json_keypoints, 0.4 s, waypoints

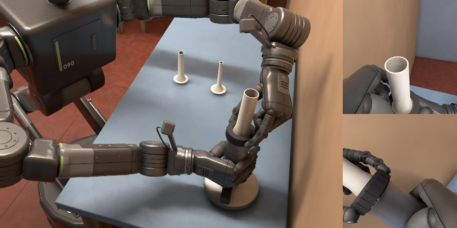R 681 74 113, 25 97 0, 97 -25 -1, 13, tips 14 17 124, 20 49 125, 4 41 122, -12 47 122, -28 58 109. L 664 37 188, -26 -48 -84, -88 48 1, 36, tips 17 -11 124, 15 -79 125, 6 -45 63, -10 -42 56, -22 -42 51. Base. Camera 885 -382 663, -52 51 -68, 71 71 -1
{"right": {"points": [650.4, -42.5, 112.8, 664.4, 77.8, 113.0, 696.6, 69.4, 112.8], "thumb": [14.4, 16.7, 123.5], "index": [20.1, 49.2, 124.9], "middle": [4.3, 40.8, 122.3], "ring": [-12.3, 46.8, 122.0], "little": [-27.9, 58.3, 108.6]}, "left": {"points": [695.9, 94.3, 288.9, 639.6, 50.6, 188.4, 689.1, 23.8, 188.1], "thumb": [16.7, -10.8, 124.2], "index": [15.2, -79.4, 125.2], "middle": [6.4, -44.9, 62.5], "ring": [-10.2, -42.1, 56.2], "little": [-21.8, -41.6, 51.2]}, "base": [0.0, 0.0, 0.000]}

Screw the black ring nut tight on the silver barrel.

{"right": {"points": [655.8, -43.3, 112.2, 667.1, 76.6, 112.3, 686.8, 73.1, 112.2], "thumb": [13.9, 26.6, 122.8], "index": [19.3, 33.3, 117.9], "middle": [4.3, 40.7, 122.3], "little": [-27.7, 58.4, 108.6]}, "left": {"points": [703.1, 91.5, 288.3, 648.1, 49.3, 188.3, 681.9, 25.7, 188.1], "thumb": [14.8, -27.2, 122.2], "index": [16.3, -65.3, 123.3], "middle": [6.4, -44.9, 62.4], "ring": [-10.1, -43.5, 55.5], "little": [-21.1, -40.8, 51.8]}, "base": [0.0, -0.1, 0.000]}
